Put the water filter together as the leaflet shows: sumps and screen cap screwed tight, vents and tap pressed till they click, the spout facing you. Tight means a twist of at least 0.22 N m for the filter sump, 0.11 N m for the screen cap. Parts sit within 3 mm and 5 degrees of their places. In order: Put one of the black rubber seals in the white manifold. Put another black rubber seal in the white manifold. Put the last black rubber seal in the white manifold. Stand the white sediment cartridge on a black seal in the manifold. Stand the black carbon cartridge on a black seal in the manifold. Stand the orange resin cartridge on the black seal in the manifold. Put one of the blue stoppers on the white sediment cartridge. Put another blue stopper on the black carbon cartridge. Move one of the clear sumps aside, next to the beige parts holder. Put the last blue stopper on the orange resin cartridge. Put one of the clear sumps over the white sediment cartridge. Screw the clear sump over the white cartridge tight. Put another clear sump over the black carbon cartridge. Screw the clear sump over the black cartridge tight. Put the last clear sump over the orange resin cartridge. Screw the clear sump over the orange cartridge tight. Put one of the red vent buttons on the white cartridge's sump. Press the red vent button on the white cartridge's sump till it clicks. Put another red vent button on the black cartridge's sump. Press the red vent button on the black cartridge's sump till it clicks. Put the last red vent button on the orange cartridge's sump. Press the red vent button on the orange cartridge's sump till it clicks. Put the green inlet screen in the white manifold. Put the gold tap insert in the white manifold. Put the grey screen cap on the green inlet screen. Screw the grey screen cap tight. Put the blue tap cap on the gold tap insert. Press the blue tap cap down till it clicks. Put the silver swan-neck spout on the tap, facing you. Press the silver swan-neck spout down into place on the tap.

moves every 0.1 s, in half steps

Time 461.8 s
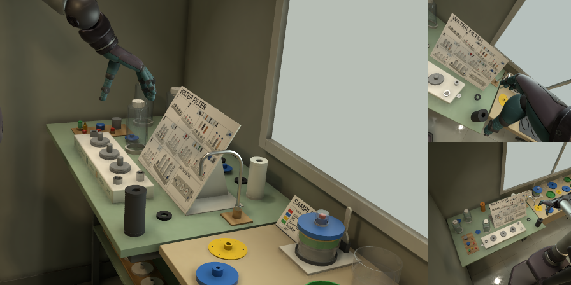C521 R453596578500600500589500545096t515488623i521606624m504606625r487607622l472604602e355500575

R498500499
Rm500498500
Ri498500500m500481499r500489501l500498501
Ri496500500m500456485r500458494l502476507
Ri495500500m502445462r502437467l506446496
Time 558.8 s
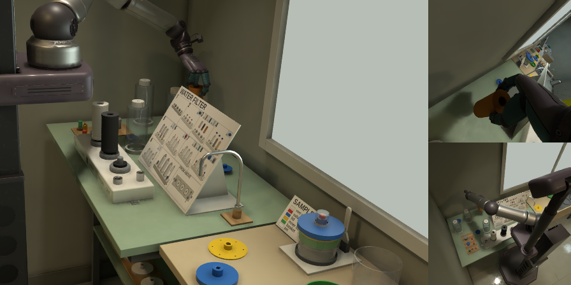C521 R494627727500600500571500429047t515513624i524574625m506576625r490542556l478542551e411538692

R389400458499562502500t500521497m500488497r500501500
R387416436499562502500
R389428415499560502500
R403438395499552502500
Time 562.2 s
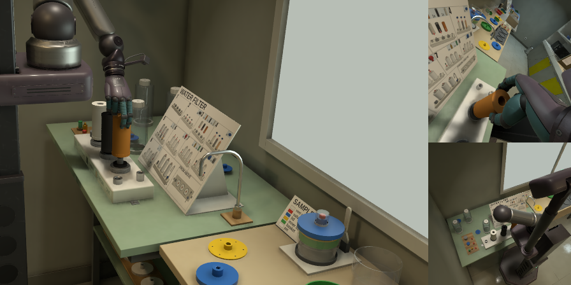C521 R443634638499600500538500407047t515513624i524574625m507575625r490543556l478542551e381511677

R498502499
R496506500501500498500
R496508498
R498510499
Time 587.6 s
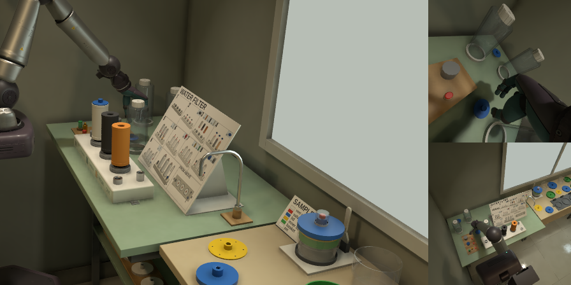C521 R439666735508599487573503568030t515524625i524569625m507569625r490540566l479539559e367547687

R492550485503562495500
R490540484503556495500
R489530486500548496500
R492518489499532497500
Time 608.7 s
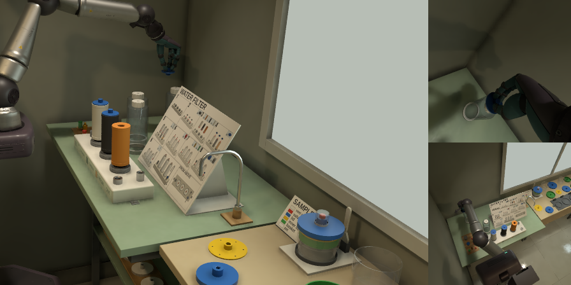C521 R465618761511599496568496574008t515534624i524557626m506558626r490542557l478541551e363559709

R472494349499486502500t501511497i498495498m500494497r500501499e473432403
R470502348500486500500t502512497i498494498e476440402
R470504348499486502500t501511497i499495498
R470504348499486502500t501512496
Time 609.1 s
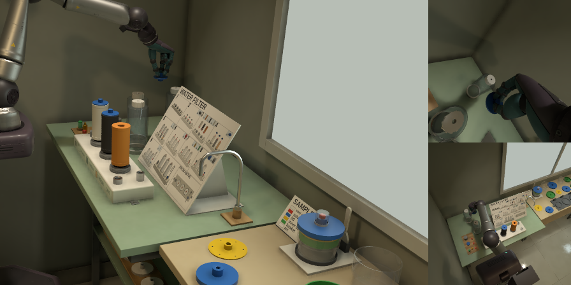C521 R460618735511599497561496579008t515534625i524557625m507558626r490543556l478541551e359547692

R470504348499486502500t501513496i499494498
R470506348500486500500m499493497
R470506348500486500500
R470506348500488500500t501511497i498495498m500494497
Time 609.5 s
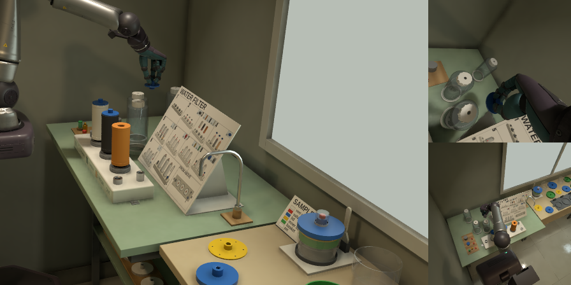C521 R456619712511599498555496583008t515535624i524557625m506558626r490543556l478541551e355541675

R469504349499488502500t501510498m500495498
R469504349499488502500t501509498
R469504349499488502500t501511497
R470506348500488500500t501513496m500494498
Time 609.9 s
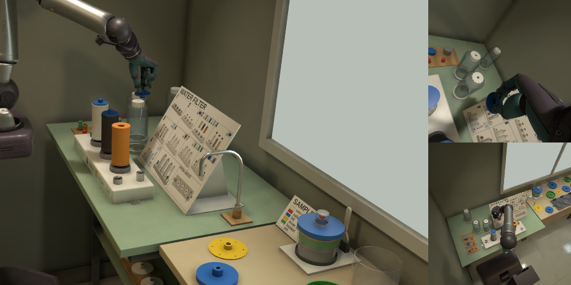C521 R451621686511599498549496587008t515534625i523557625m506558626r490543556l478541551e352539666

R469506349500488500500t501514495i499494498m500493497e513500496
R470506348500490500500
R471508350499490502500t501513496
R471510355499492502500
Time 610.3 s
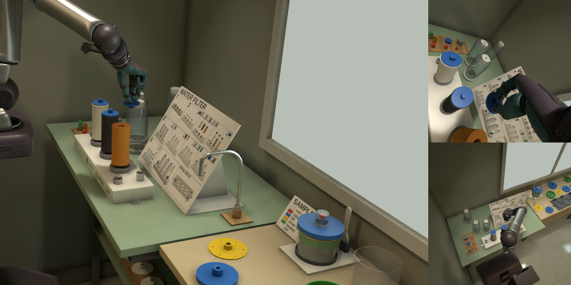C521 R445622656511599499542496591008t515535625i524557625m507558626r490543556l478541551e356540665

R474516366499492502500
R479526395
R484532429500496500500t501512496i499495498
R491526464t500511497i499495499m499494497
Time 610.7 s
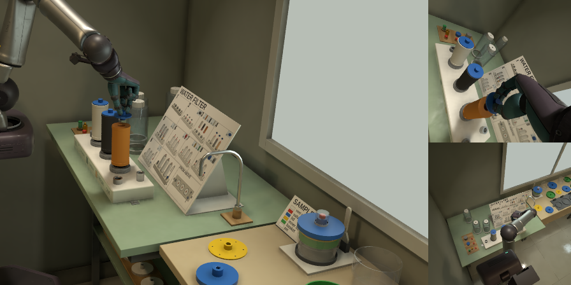C521 R442626639511599500539496592008t515535625i524557625m507558626r490543556l478541551e367542666

Rt500509497i499496499
hold
R498500499497500501500
hold
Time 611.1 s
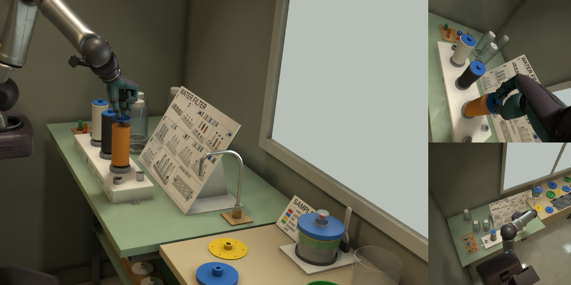C521 R441628638511599499539496592008t515534625i524557626m506558626r490543556l478541551e369543666

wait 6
R499500502
hold
hold
hold
R497502501t500510497m500495498
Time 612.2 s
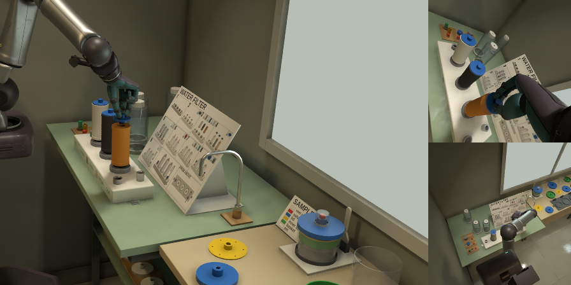C521 R441628639511599499539497592008t515534625i524557626m506558625r490543556l478541551e368542666

R495506502
R495508502
R497510501
R498512499
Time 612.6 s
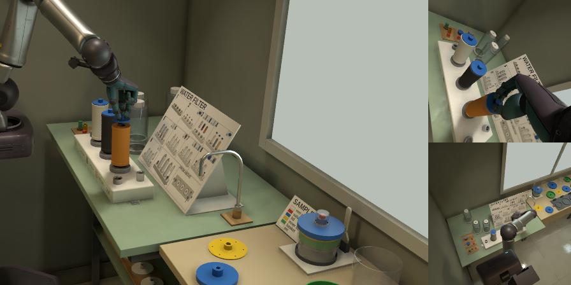C521 R441629639511599499539497592008t515534625i524557626m506558626r490543556l478541551e368542666

R498516499
R498518499
R498520499
hold
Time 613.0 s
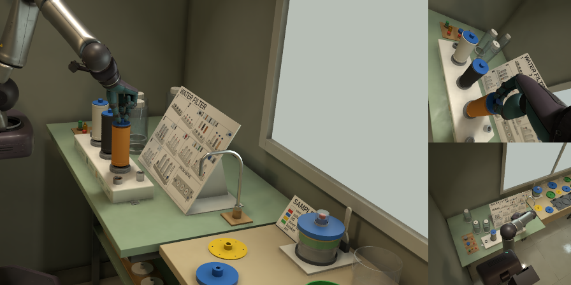C521 R441632639511599499539497592008t515534625i524557626m506558626r490543556l478541551e370543666

hold
hold
R498500499501498498500t500508498i499497499m500496498
R498498499t500503500i500499500m500499500
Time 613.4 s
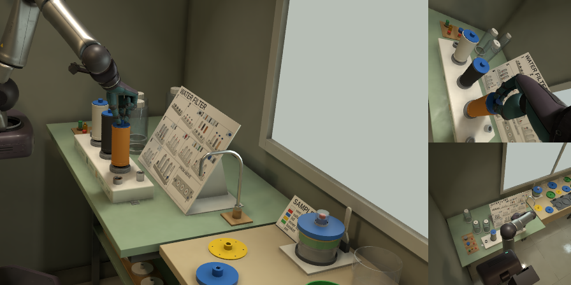C521 R441633639511599499539497592008t515534625i524557626m506558626r490543556l478541551e371543666

R499482502t500499500i500501500m500501500e495500504
R502464505502502501500t500497500i500503500m500503500
R505458525t500495499i500505499m500505499
R512466551t500499500i500502500m500501500r500499502l500499502
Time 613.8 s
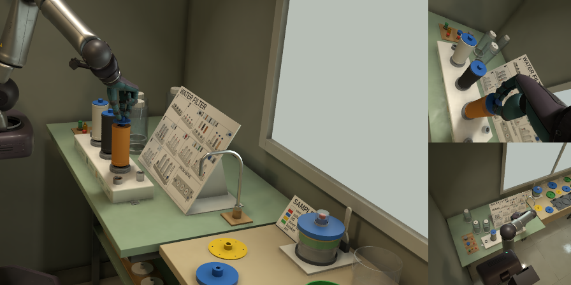C521 R442628640511599500539496592015t515531625i524560625m506561626r490543556l478541551e368543666

R523480588499504502500t500494500i500508500m500506500r500500503
R532490617499506502500t500484500i500518500m500517500r500499503l500498505
R537496638501508503500t501482500i500520500m500518500r500498507l500499503
R538498645501508503500m500514500
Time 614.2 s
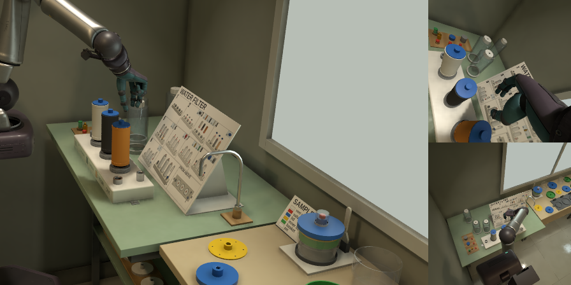C521 R446626655510600499541497591037t515521625i524573626m506573626r490542559l478539555e361541668

R540500646501510503500l501500502
R540500646501510503500r500500502e500506536
R540502646501510503500t500499500e508510547
R541502644501510503500r500500501l500500502e516516553
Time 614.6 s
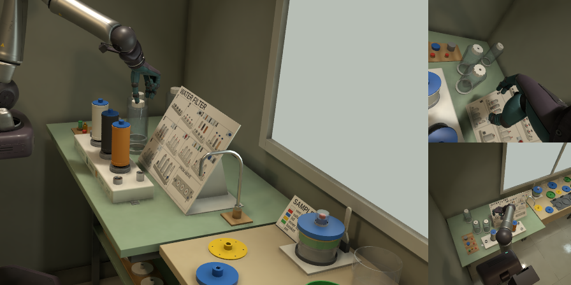C521 R454626684507600498547498588056t515511625i524582626m506582626r490540565l479539557e361542674

R539502643503510504500e518518556
R539502643503510504500e522524563
R539502643503510504500
R538502645503510504500
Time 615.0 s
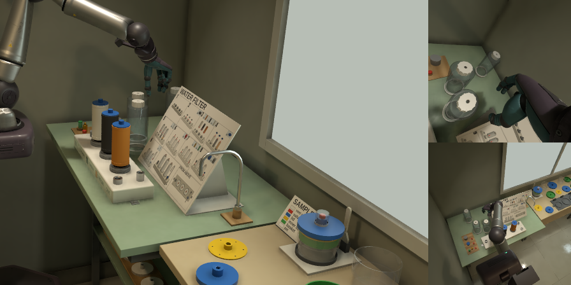C521 R460627706504600499552499586056t515511625i524582626m506582626r490540566l479539559e365546685

R538502645503510504500
R539502643502510501500
R539502643502510501500e531552581
R540504642502510501500e532560582
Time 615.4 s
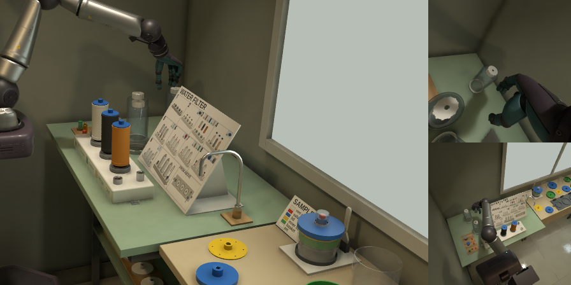C521 R467627732502600499557500582056t515511625i524582626m506582626r490540566l479539559e370553697

R537506638504508502500e537566577
R534512627502506501500
R527522597502504501500
R517530563502504501500
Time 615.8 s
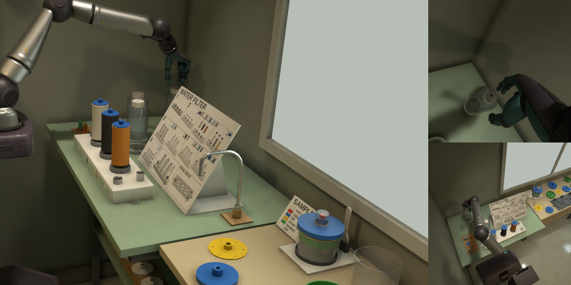C521 R474630758500600499561500579056t515511625i524582626m506582626r490540566l479539559e376565710

R510524530
hold
hold
R499500497
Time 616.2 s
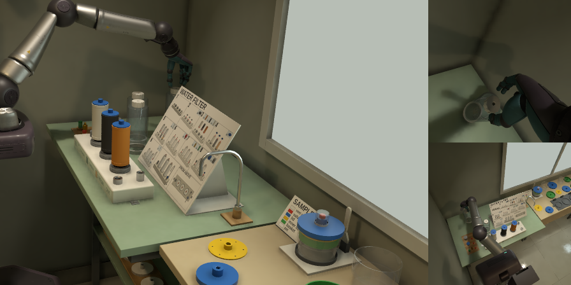C521 R475633762500600500562500579056t515511625i524582626m506582626r490540566l479539559e378567712

hold
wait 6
R500496496
hold
hold
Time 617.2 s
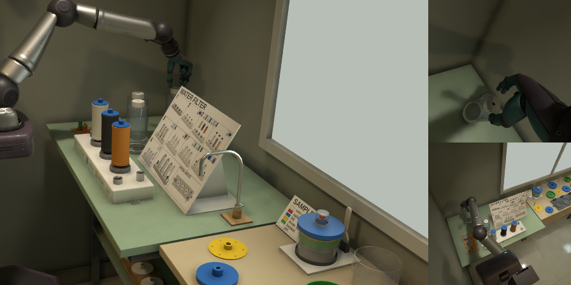C521 R476633762500600500562500579056t515511625i524582626m506582626r490540566l479539559e378567712

hold
R498518495
R498536495t500506500i500494500m500493500
R498538495t500512500i500488500m500487500
R500524496t500512500i500488500m500487500
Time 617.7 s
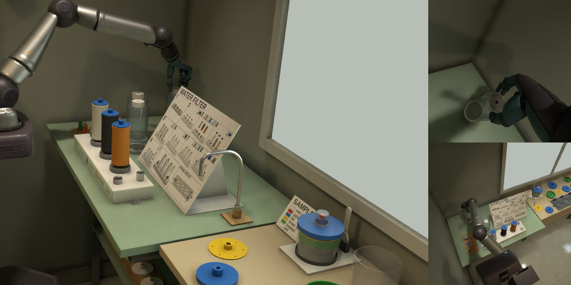C521 R476638762500600500562500579045t515516625i524576626m506576626r490540566l479539559e378568712

R500510496t500510500i500494500m500494500
R499504497500498500500t500501499m500498499
Rt500510498i499495499m500494498r500500499l500500499
Rt501519495i499490497m499489496r500500497l501500497
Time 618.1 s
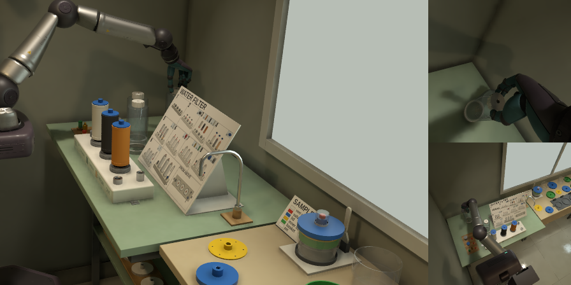C521 R476639762500600500561500579037t515520625i524571626m506571626r490540566l478539559e379568712

Rt502526493i498487497m499487496
Rr500500497l501501497
Rt502527493i498487497m500487496r500500497
R500498496r500500497l500500498
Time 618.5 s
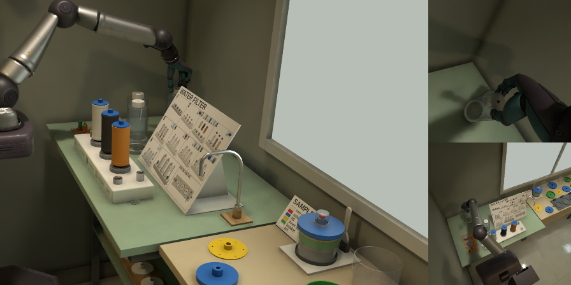C521 R475639762500600500561500579034t515521624i523570625m506570625r490540562l479540555e379568712

R500482496500498500500r500500497l500500498
R500460496
R494426495501492498500t502525493i499487497r500501497l500501498e495486488
R487398491501488498500e489476481
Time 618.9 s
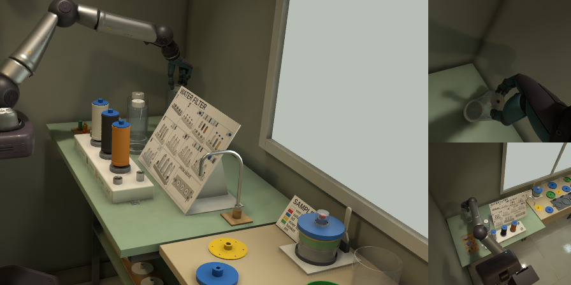C521 R476635762500600500560500580034t515521624i523570625m506570626r490540559l479540553e379567711

R469378482500480500500e484464469
R455368470500476500500t501523494i498488497m500488496r499501499l500501499e478454460
R441368461500472500500
R436370458500470500500i498489497r500501499
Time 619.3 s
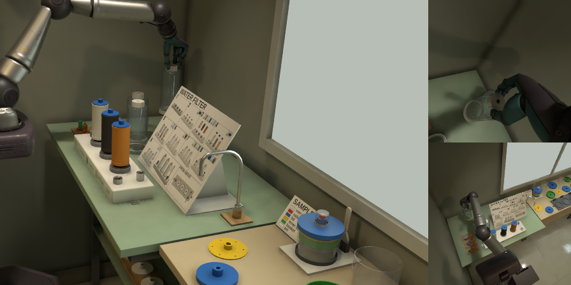C521 R470615759500600500550500586034t515521624i524570626m506570626r490541557l478541552e374559704

R431372458500470500500t502522494m499489496r500502499
R431372458499470502500
R431374458499472502500
R435378460499474502500t502523494m500488496e481474463
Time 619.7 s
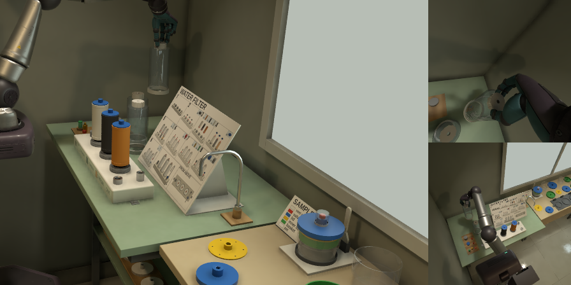C521 R457590751501600500532500595035t515521624i523570625m506570626r490543556l478542551e369551695

R444394465502480501500e483480471
R454416472502486501500t501524494i499488497
R471448483
hold
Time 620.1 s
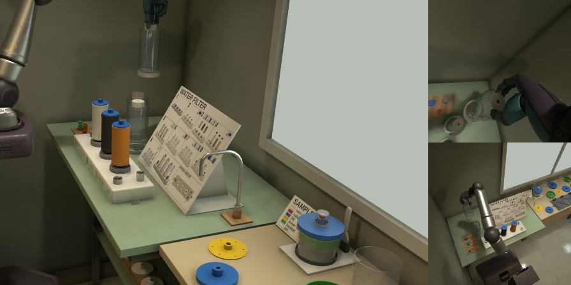C521 R449575746501600501523499597034t515521624i524570625m506570626r490543556l478542551e366548690

hold
hold
hold
hold
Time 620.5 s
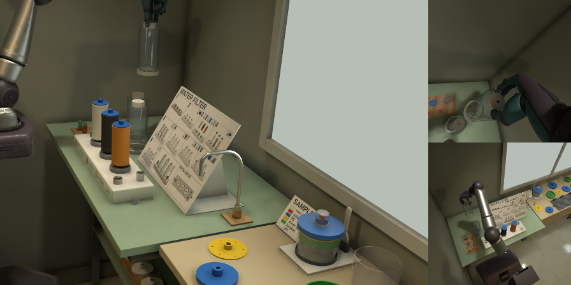C521 R449574746500600501523499597034t515521624i524570625m506570626r490543556l478542551e366548690

B494496500
B484490500
R496494491500500500500 B473483500
B463477500
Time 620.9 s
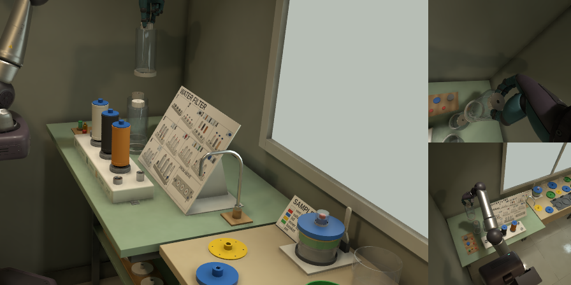C521 R445575740500600500523500597034t515521624i524570625m506570626r490543556l478542551e362548683

B455472500
B450468500
B447466501
B446466501
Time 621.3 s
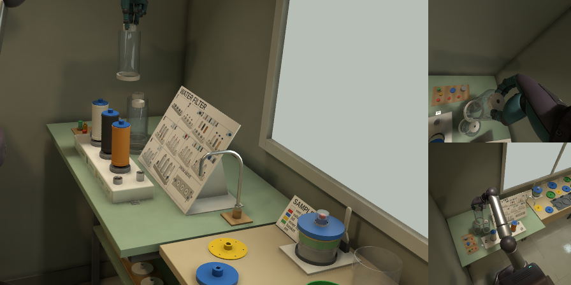C521 R432574719500600500523500597034t515521624i524570625m506570626r490543556l478542551e350548662

B448468500
B452470500
B459474500
B467479500
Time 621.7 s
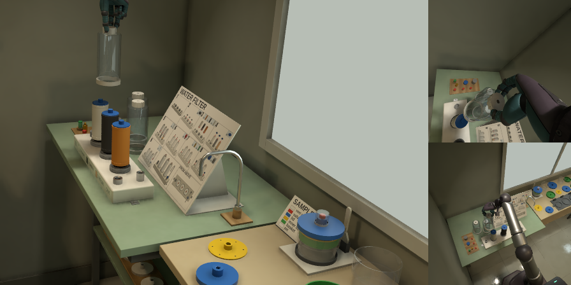C521 R420574697500600500523500597034t515521624i524570625m506570626r490543556l478542551e338548642

B477486500
B488493500
Rt502523494
hold
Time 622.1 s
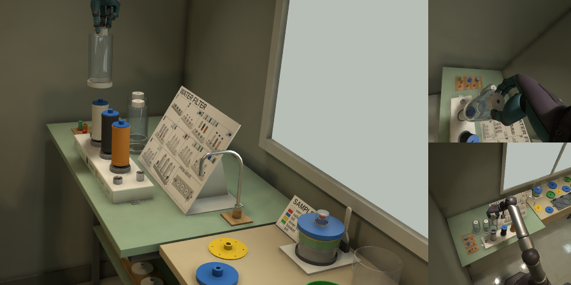C521 R416574691500600500523499597034t515521624i524570625m506570626r490543556l478542551e334548635

hold
hold
hold
hold
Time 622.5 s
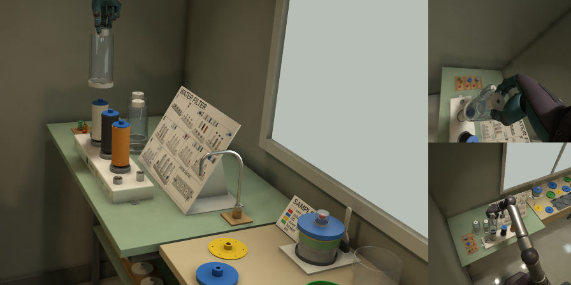C521 R416574691500600500523500597034t515521624i524570625m506570626r490543556l478542551e334548635

hold
R500500496500502500500
R497516492500516500500
R495534488500532500500
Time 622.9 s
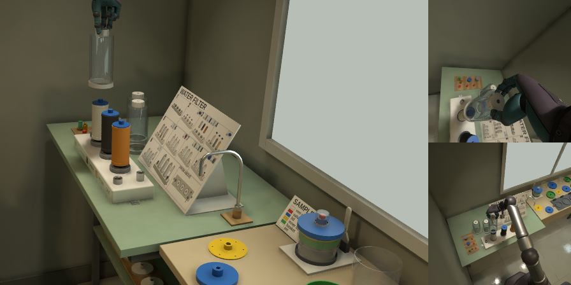C521 R416575691500600500525500597034t515521624i524570625m506570626r490543556l478542551e333548635

R495546488500540500500
R496546491500538500500
R498530495500526500500
R499514497
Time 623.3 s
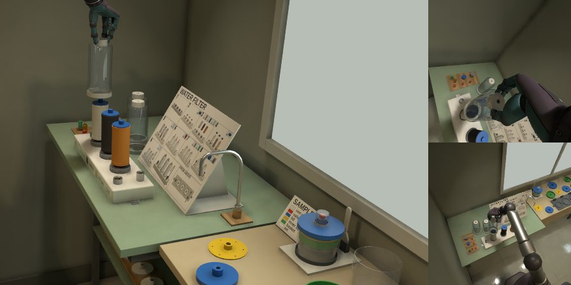C521 R415583690499600500545500589034t515521624i524570625m506570626r490543556l478542551e325545633

hold
hold
hold
hold
hold
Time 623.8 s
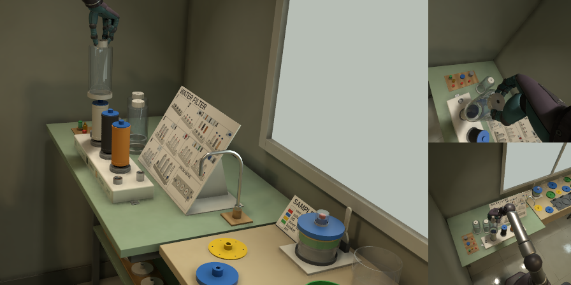C521 R416584690500600500547500588034t515521624i524570625m506570626r490543556l478542551e324545633

hold
hold
R500500496
R502504496
R502508496
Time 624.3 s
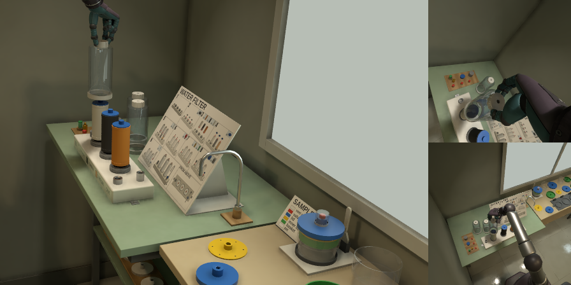C521 R416584690500600500547500588034t515521624i524570625m506570626r490543556l478542551e324545633

R501512498
R499526497
R497542496
R497560496
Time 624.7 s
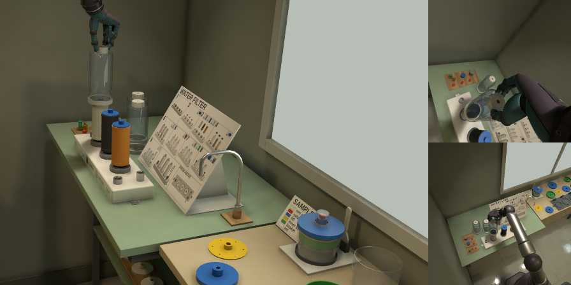C521 R416590690500600500547500588034t515521624i524570625m506570626r490543556l478542551e324545633

R500574496e494502508
R500584496
R500592496
R497590496
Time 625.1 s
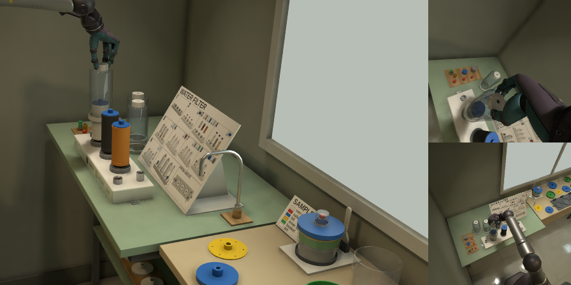C521 R416606690499600500547500588034t515521624i524570625m506570626r490543556l478542551e324545634

R497586496
R499574497
R500564496
R499548497
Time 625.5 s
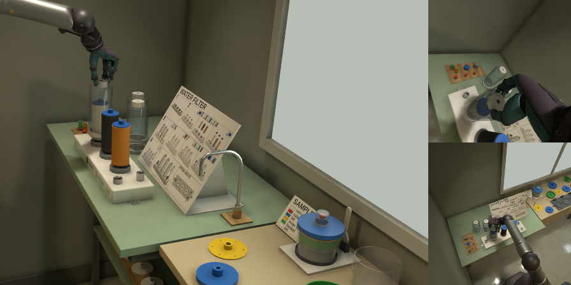C521 R416619690499600500547500588034t515521624i524570625m506570626r490543556l478542551e325546636

R497534496
R497522496e501506512
R499516497e501506512
R499512497
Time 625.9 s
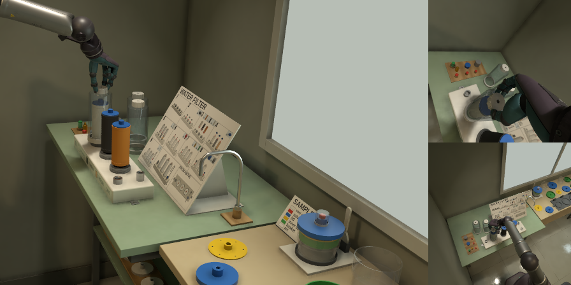C521 R416624690500600500547500588034t515521624i524570625m506570626r490543556l478542551e326547637

R499508497
hold
hold
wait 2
R499500497498540499500
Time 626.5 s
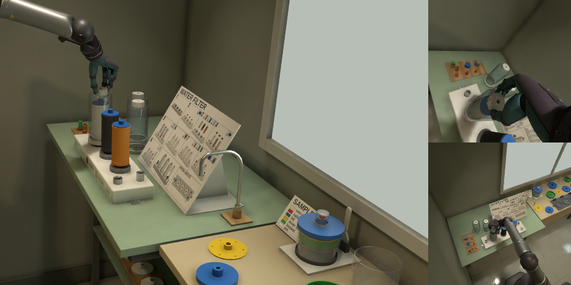C521 R416625690500600500547500588034t515521624i524570625m506570626r490543556l478542551e326547638

R499502497498580499500e434506533
R499502497498610499500
R499504497500618500500e400558608
R500502496500624500500
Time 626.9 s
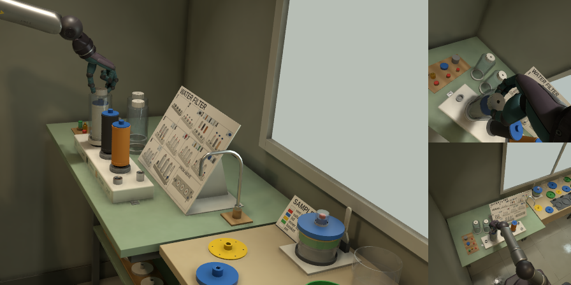C521 R416625690499600500581501559034t515521624i524570625m506570626r490543556l478542551e313551647

R499502497499632497500
R499502497498638499500t503525494
R499502497498644499500e497668638
R499502497498646499500
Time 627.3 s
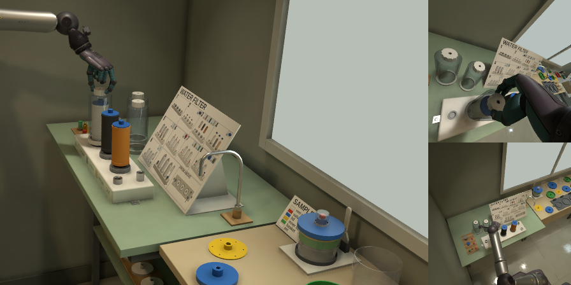C521 R416625690499600501599501484034t514520624i524569625m506570625r490543556l478542551e303574672

R499502497498646499500
R499504497497632501500t503516497i499493499m500492498
R499504497497588501500t501503500i500498500m500498500
R499504497499528502500t501498500i500501500m500501500e532522507
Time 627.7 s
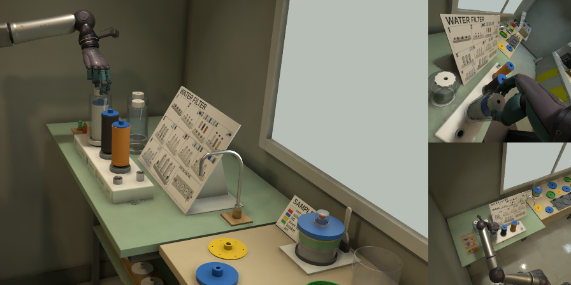C521 R416625690501600500551499414035t513520624i524569626m506571626r490543556l478542551e317591682

R499504497501454503500t501496500i500504500m500503500
R499502497501400503500t502494500i500507500m500507500r500500501l500500501
R497500496499368502500t502485500i500517500m500518499r500499502l501498503e403410453
R496500494500358500500t501489500i500514500m500515499r500498506l500499503
